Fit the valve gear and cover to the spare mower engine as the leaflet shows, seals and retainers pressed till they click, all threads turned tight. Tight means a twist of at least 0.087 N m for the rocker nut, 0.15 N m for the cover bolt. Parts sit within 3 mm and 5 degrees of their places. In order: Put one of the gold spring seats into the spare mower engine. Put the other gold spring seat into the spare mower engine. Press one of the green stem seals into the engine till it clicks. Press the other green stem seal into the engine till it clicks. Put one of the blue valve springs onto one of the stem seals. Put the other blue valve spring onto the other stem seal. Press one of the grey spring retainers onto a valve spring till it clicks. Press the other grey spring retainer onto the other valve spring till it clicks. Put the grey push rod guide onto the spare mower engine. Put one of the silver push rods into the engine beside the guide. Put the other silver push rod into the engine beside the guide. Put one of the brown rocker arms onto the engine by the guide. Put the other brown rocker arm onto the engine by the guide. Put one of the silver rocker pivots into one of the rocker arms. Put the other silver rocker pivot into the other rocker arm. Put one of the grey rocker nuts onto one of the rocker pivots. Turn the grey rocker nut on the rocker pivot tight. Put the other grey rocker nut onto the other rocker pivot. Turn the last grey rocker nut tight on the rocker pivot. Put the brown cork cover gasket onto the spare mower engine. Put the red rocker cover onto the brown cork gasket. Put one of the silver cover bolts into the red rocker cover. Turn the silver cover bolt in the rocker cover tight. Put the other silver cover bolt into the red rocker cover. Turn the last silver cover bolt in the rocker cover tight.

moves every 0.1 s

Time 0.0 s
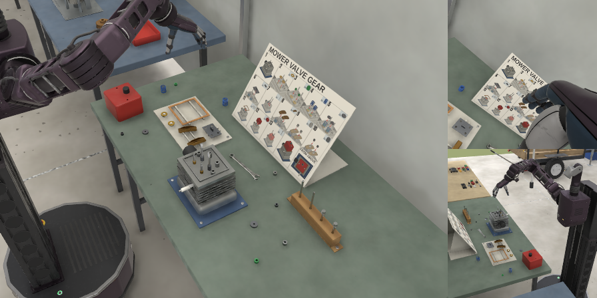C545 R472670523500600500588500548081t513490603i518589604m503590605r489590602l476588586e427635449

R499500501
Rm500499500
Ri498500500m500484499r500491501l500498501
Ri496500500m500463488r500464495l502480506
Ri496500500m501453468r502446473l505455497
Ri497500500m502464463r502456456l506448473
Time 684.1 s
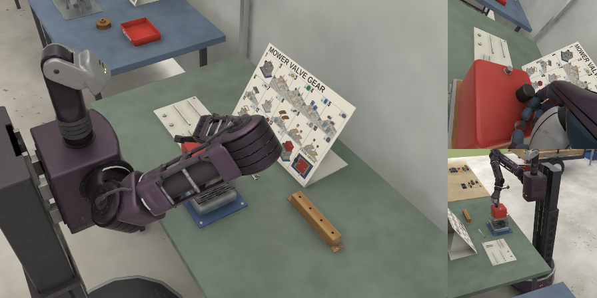C545 R493719465500600499518501598008t515525591i515554591m506536562r492534555l482533549e513637392

R500499503501481500500l500500501
R498500502500486500500
R497501501499486501500e490487507
R496501501499486501500
R498501502499486500500e486484514
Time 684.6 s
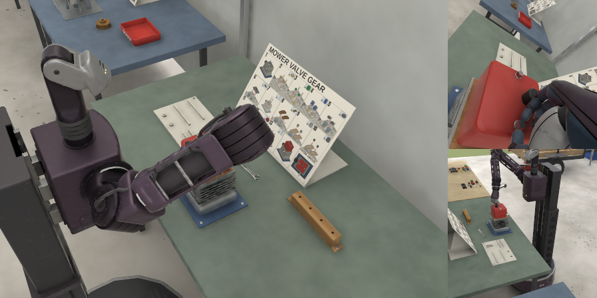C545 R494719465499600500488500599007t515525591i515552591m506536562r492534555l482533550e508632393

R499501504500486499500i500503501
R499501505500481499500
R499502503499471500500i499505502e547576469
R500502501498463501500i499506502e540582480
R500501501498455501500i499504502
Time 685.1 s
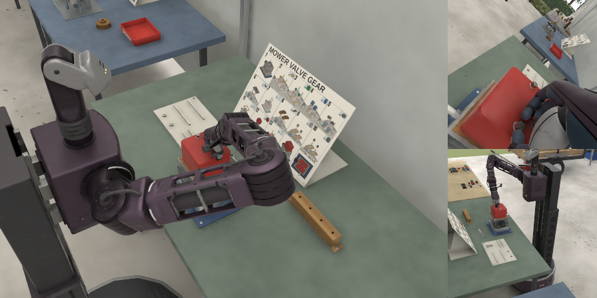C545 R494719466501600500445500584009t515525591i514555592m506536562r492534555l482533550e520652386

R498500501498449501500
R496500501499459501500i500498500
R497499500500478501500
Ri501498499
Ri500499499
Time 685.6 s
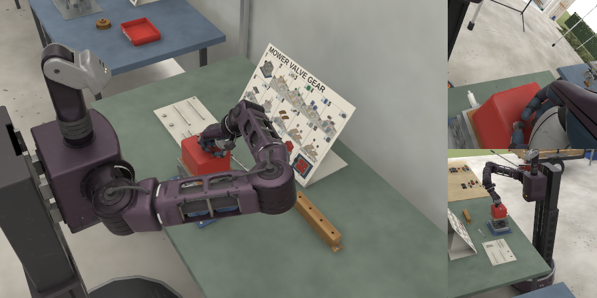C545 R493719466500600500414500551008t515525591i515554592m506536562r492534555l482533550e524666392

R499500500
R499500501499494500500
R498501501499474500500e500506520
R498500501500461500500
R498500502500470500500
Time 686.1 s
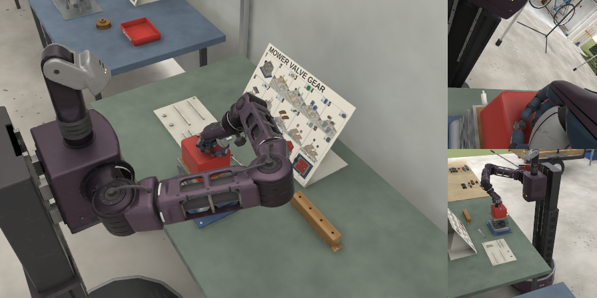C545 R493719466500600500402500519008t515525591i515554592m506536562r492534555l482533550e524668398

hold
hold
hold
hold
R498500500500499500500
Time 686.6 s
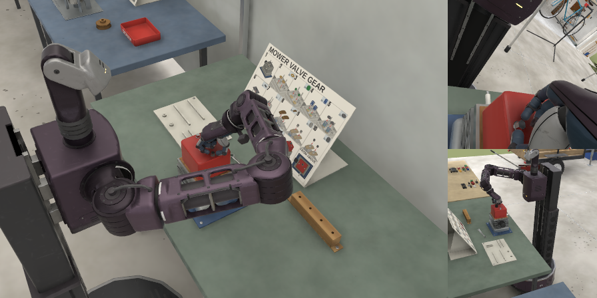C545 R493719466500600500401500515008t515525591i515554592m506536562r492534555l482533550e524669401

R498500500500498500500t500504500i501495500
R498500499500498500500
Ri501495500
Rt500502500i501495500
Rt500497500i500497500
Rt500500498i500497498l500500499
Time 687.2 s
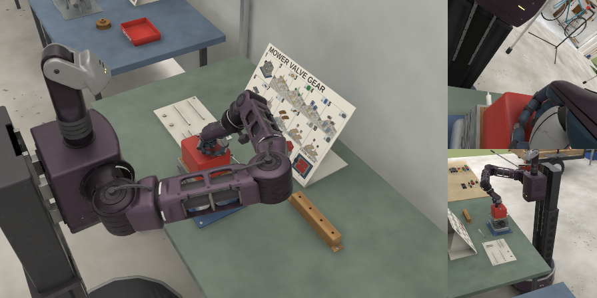C545 R493719466500600500401500513003t515527591i516548593m506536562r492534555l482533550e524670401

R499501501500503499500t500502497i500496497m500500498r500500498l500500498
R500501501500522499500t500505498i501495497e501494483
R501500501500542499500i501495498m500500497r500500498l501500498
R501499500501556500500t501505499m500500497r500500498l501500498e498479460
R501500500501557500500t501505498i501494497r500500498
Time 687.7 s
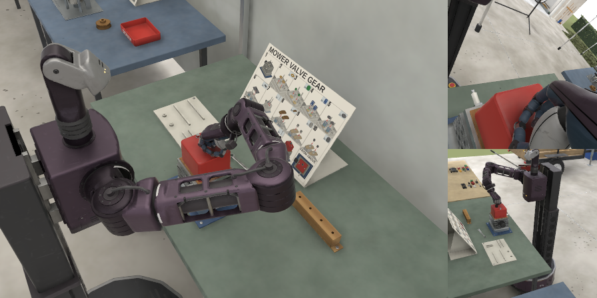C545 R493719466501600499416501555002t515528590i516547591m506536559r492534553l482533548e524665392

R501500500501551501500t501506498i501493497m500500497r500500498l500500498e489461476
R500500500501543501500t500507497i501492496r500500498l500500498
R500500500501538500500t501508497i502491496m500500497r500500498e479447502
R500500499500536500500r500500498l500501498e480455507
R499500498500532501500m500500498r500500498e490481503
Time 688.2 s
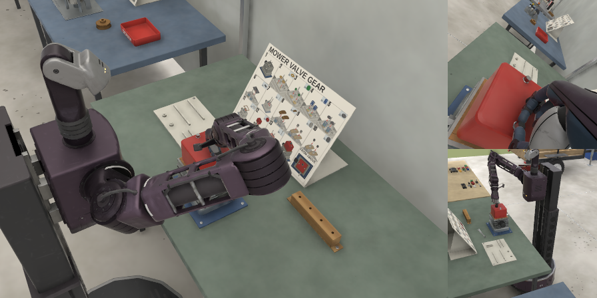C545 R494719466501600500470500595001t515529590i517547592m506536555r492534550l482533545e517644387

R499501499500531501500e504510497
R499500499500533500500
R500500499500542499500m500501499r499501499l500501499
R499501500500551499500
R499501500500557500500e496494543
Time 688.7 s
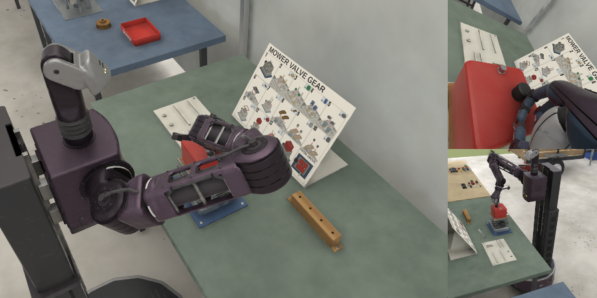C545 R494719465500600500538500592000t514529590i519547592m506537553r491535548l482535543e518648391

R498500500500559500500e480474557
R498500499500558499500t502507496i498491494r500501499e462458563
R498500499500559499500e450455563
R499500499500559499500e446463556
R498499499500559499500e454479547
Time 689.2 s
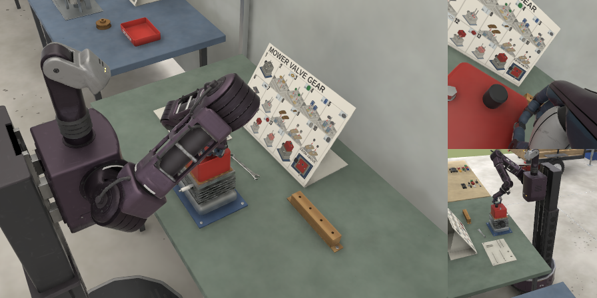C545 R494719465500600500598500520002t515528590i515547591m506537553r491535547l482535543e501632418

R498499499500559499500e476501536
R498499500500559500500e488510529
R498500500500558501500e486507525
R498500500500559500500e479501524
R497500501500558500500i502493496r500501500e477499522
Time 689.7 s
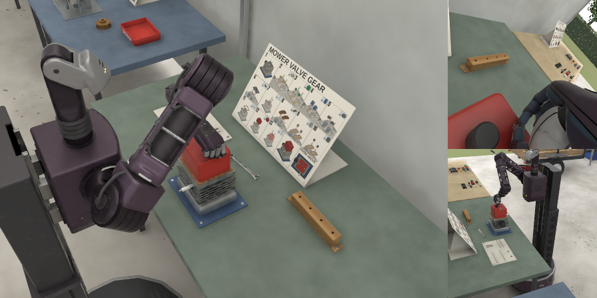C545 R493719464501600500570500429002t515528590i516546591m506537553r491535547l482535543e490632433

R498500501500555501500t501507497i501494497e472497521
R498499502500537501500t500502499i500498499r500500499
R499499501t500499500i498501500r500499500e489498507
Rt500496500i499503499
R499500500500500500500t500494501i499504499
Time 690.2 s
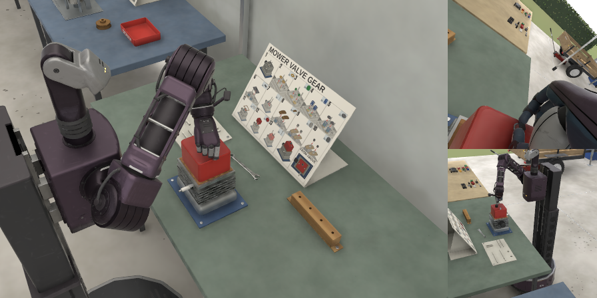C545 R493719464500600500525500403004t515527590i515548592m506537553r492535547l482535543e483631439

hold
Rt500496500i500502500
Rt500496500
R499500502500496500500
R499500502500478501500t500495500e511501492
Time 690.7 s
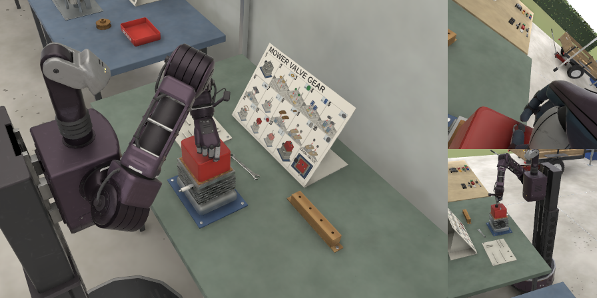C545 R493719464501600500529500404008t515524590i515551591m506537553r492535547l482535543e482631439

R499500501499458501500e524504484
R500500501499445500500e531506479
R501500500500442500500t500503499i499502500m500499503r500500502l500500502e529505477
R500500501500442500500t500505499m500500505r500499503l500499503
R500499501500442500500i500502500m500500505r500498504l500498505e509489476
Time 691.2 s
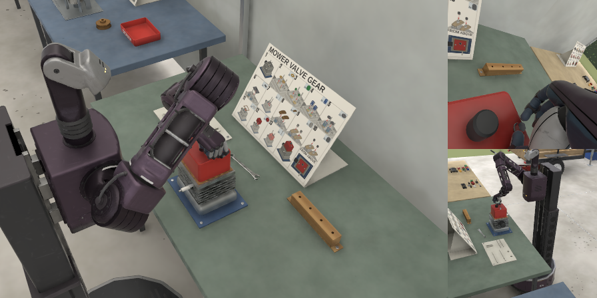C545 R493720465500600500594500465009t515524589i515553591m506537557r492534550l482534545e494632429

R500499501500442500500t500502501m500500505r500499505e506486473
R500499501500443500500m500500504l500500503
R500500501500443500500m500500503r500501503l501500501e529505458
R500500501500443500500r500500502l501500501
R501500501500442500500m499500501
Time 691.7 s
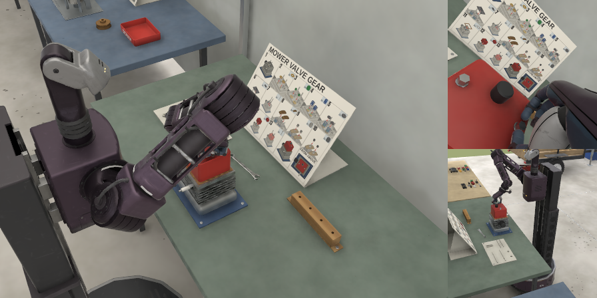C545 R494719465500600499581500558008t515525590i515553591m506537562r492534555l482533549e503631412

R500500501500443500500r500500501l500500501
R499500501500443501500m500500501l500500501e523519448
R499500502500445501500e518519456
R501500502501459501500
R501500503501474500500
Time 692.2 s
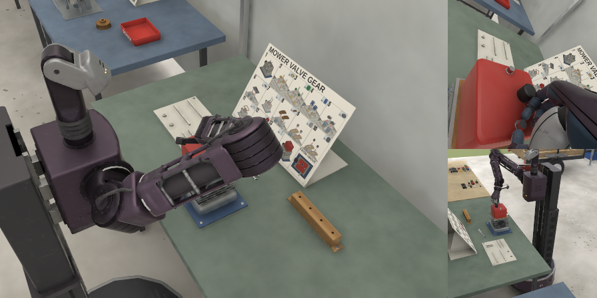C545 R494720465500600500510500599008t515525590i515553591m505537562r492534555l482533550e513638391

R499499502500483500500
R498499502500485500500
R497500502499485501500i500501501
R497501501499486501500i500502501e482479517
R498501504500487499500e496496506
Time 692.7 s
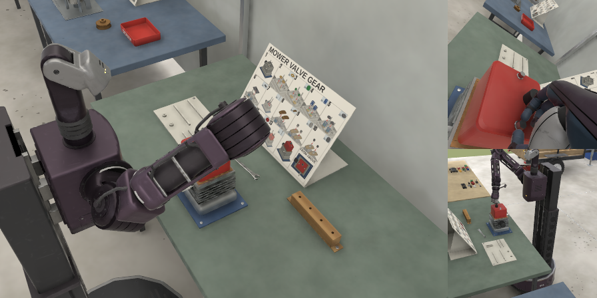C545 R493719465500600500485500599007t515525590i515552591m506537562r492534555l482533550e507630395

R499501504500485499500i499503501e524531484
R500501503499477500500i499505501e543564471
R500502502498468501500i499506502e543577474
R500502501498462501500i499505502
R498501501498455500500i499503501
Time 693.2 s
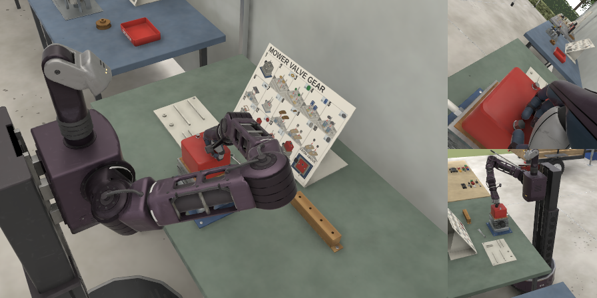C545 R494719466501600500441500581009t515525590i514556593m506537562r492534555l482533550e521654386

R496500501499451500500i500499500
R497500501499464501500
Ri501498499
Ri500498499
R498499500500500500500
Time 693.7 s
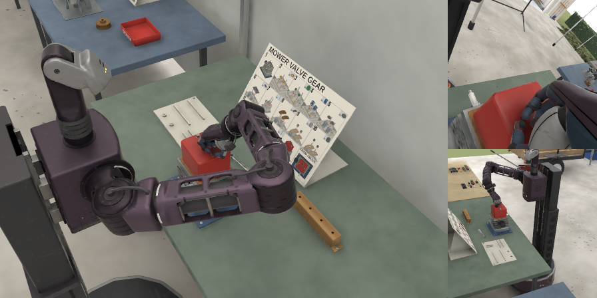C545 R493719466500600500414500551008t515525590i515554592m506537562r492534555l482533550e524666392

hold
hold
R499500500499479500500e500504516
R498500500499460500500
R498500501500465500500
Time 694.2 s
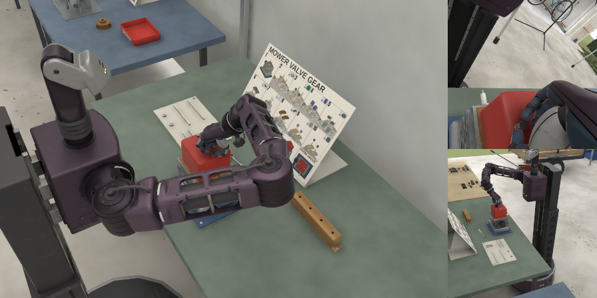C545 R493719465500600500404500529008t515525590i515554592m506537562r492534555l482533550e524667397

R498500501500484500500
hold
hold
R498500501500500500500
R499500502500502500500
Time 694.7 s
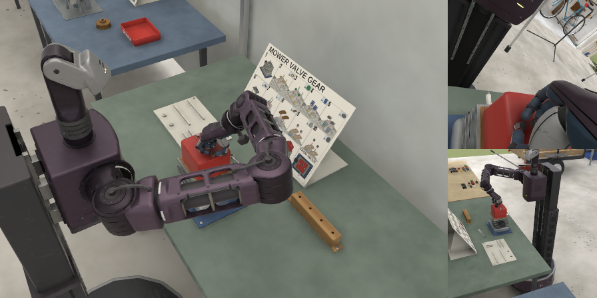C545 R493719466500600500401500515008t515525590i515554592m506537562r492534555l482533550e524669400

R499500502500506500500
R499500500500508500500
hold
hold
hold
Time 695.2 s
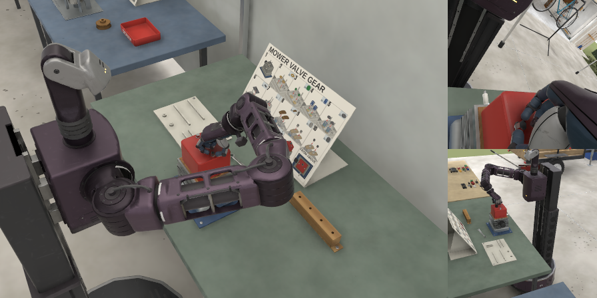C545 R493720466500600500403500522008t515525590i515554592m506537562r492534555l482533550e524669399

Rt500504500i501495500
hold
Ri501495500
Ri500495500
Rt500497500i500499500
Rt500501499i500497498m500500499r500500499
Rt500505497i501494496m500500497r500500497l500500498
Rt501507496i502493495l501500498
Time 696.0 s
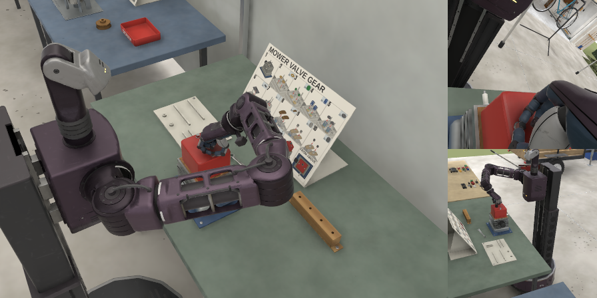C545 R493720466500600500402500522002t515528590i515548591m506537561r492534554l482533550e524669399

R499500501500512500500i501493496m500500497e500494491
R500500501500532499500t501507497i502492496m500500497r500500498l501500498
R501499500500549499500i501492497r500500498e497478466
R501500500500556500500m500500497r500500498l500500498
R500500499501551501500r500500498l500500498e489462476
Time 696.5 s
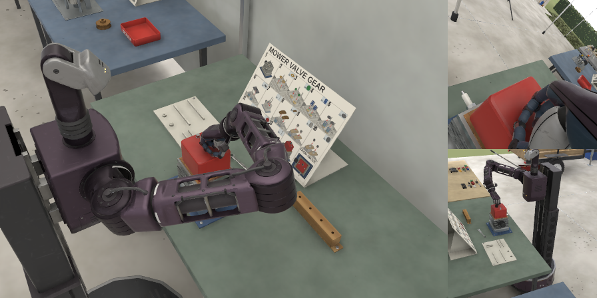C545 R493720466501600499422501563001t515529589i516547591m506537557r492534551l483533547e523661389

R500500500501541500500m500500498r500500498e485456490
R500500500500532500500m500500498r500500498l500500498e481452502
R500500500500528500500
R500500499500527500500e479462511
R499501499499528500500m500501498r500501499l500501499e493488503
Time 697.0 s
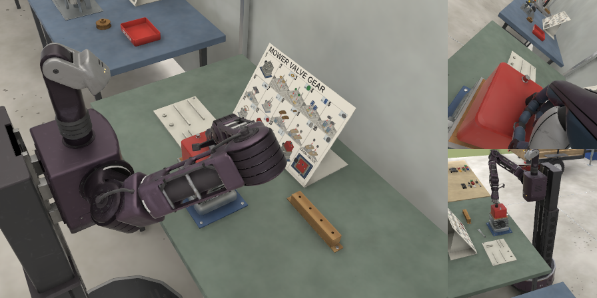C545 R494719466500600500478500597001t515529590i515547592m506537554r492534549l482533544e514640389

R499501500499528500500e509515495
R500501500500529500500
R500501500500533500500
R500501500500544500500i502491494r499501499l500501499
R500501500500552500500e499501535
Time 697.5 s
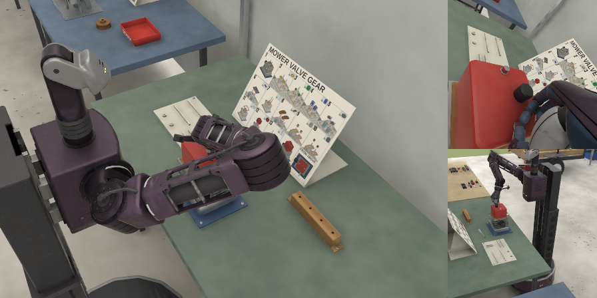C545 R494719465500600500523500597002t515529590i515547592m506538552r492534548l482534543e518646390

R499500499500557500500e488486549
R498500499500557500500e470467559
R498500499500558499500e456460562
R498500499500558499500e449463559
R498499500499558499500e453475550
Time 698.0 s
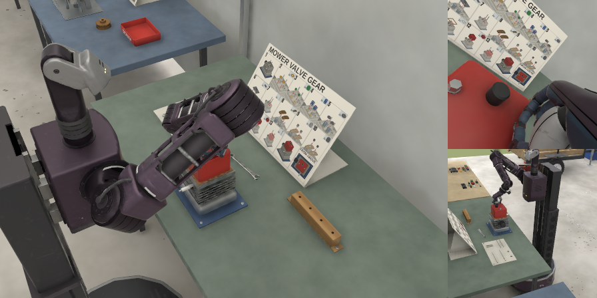C545 R494720465500600500592500539002t515528590i516547591m506538552r491535547l482535543e503633416

R498499500500558500500
R498499500500558500500e486508531
R498500500500558500500e489510527
R498500500499558501500e483504525
R497500501500558501500e478500523
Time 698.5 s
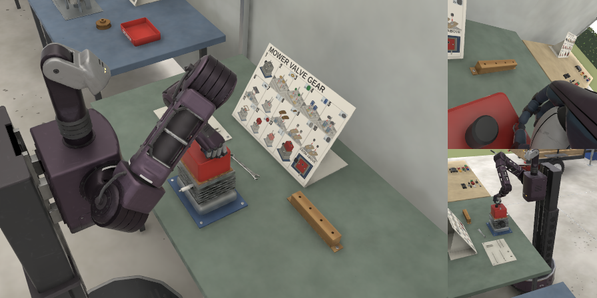C545 R493720464501600500579500438003t512527590i516546591m506538552r491535547l482535543e492632432

R497500501500557501500e475498521
R498500502500549501500t503505498i501496498e473497519
R499499503500530501500t500501500i500499500
Rt500498500i500502500
Rt499495501i499504500
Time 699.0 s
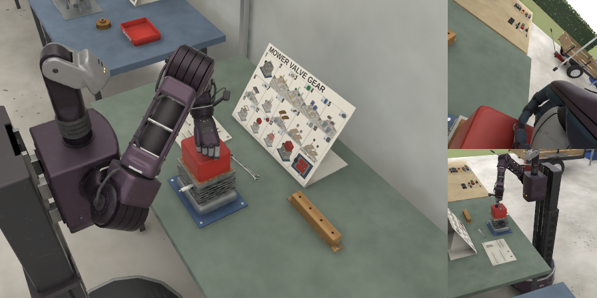C545 R493719465501600500525500403003t512527590i516547592m506538552r491535547l482535543e483631439

Rt500494501i500505500
Rt500495500
R498500502500500500500t500495500i500502500
hold
R499501502500492500500t501495500
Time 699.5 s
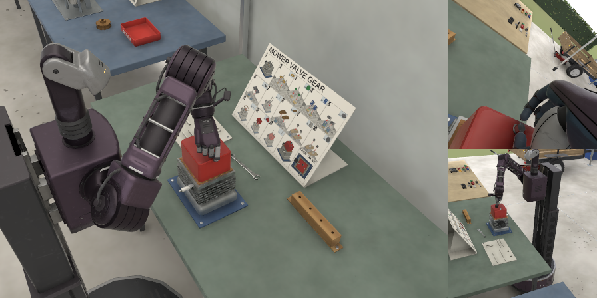C545 R493719464501600500525500403009t511524589i516552591m506538552r491535547l482535543e483631439

R499501501499472501500e513501491
R499500500499453501500t501495501e527504482
R500500500500444501500t501500500i500502500m500500502r500500501l500500501e531505478
R501500500500443500500t501504501i499502500m500499505r500498503e528504477
R500500501500443499500t502505500i499502500r500499505l500499503
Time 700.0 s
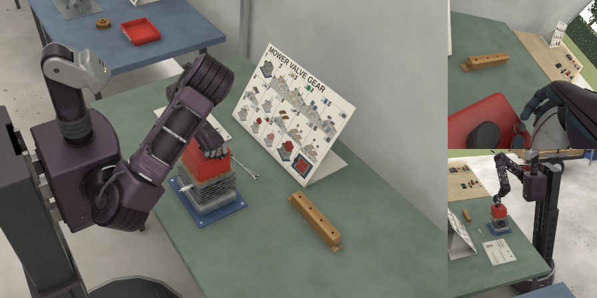C545 R493720464500600500583500444013t513521590i515553591m506538554r491535548l481535543e493633431

R500500502500442499500m500500505r500499503l501498505e507487475
R500499501500442500500t501502500i500501500m500500505r500500502
R499499500500451500500r500500502l500500503e509490470
R499499500500471500500m500499503l500500501
R500500501500489500500r500500502l500500501
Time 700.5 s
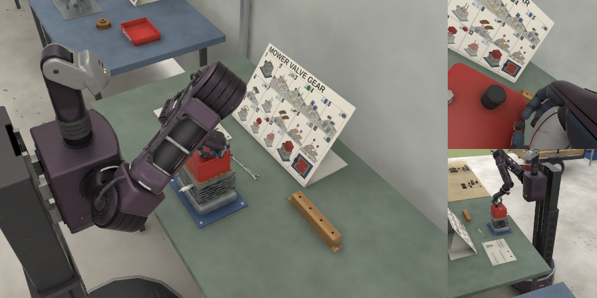C545 R494720464500600500597500524009t514524590i515555591m506537561r491534553l482533548e498629419

Rr500500502
Rl501500501
Rr500500502
hold
R500500500501502500500l500500501
R500500501501513500500
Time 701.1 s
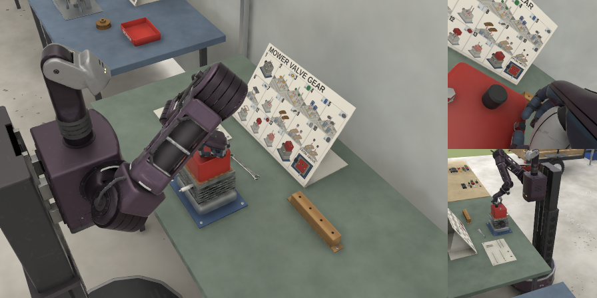C545 R494720465500600500597500525009t514524590i515555591m506536562r491534556l482533550e498629419

R499500500500528500500
R498500501500527500500
R498500501
R499500500500503500500
Rt500503500i500497500
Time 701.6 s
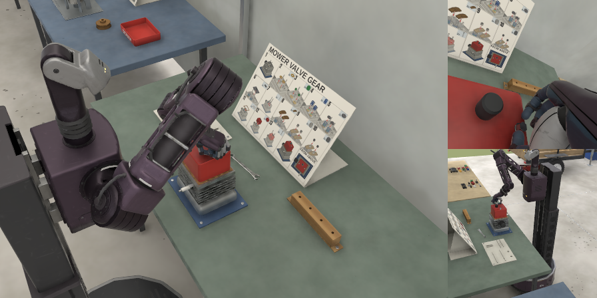C545 R494720465500600501600500496009t514524590i515555591m506536562r491534556l482533550e496630424

Rt500504500i500495500
hold
Rt500499500i500495500
Rt501497500i501495500
Ri501495500
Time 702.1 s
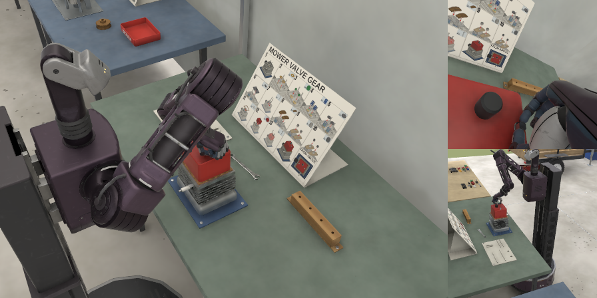C545 R494720465500600500600500497004t514526590i515548592m506536562r491534556l482533550e496630424

Ri500495500
Rt500505499i500497498r500500499l500500499
Rt500505498m500500499r500500498
Rt500506498i501496497m500500498l500500498
R499499501500501500500r500500498
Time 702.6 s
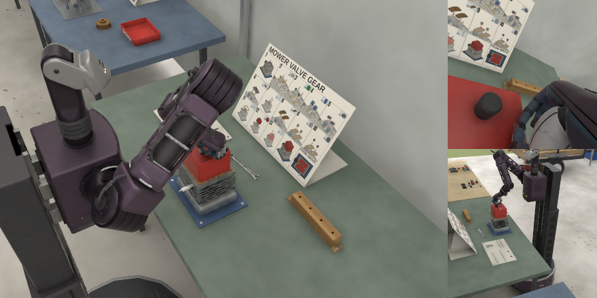C545 R494720465500600501600500497002t515527590i516546591m506536561r491534554l482533549e496630424

R499499500500511500500t500505499i501494498m500500498
R498499500500524500500t500506498i501494497r500501498l501500499
R498500501500532500500t501507497i502493496m500500498e502512515
R498500501500532500500t502508496i502491495l500500499
R498500500500530500500t502509496e496506513
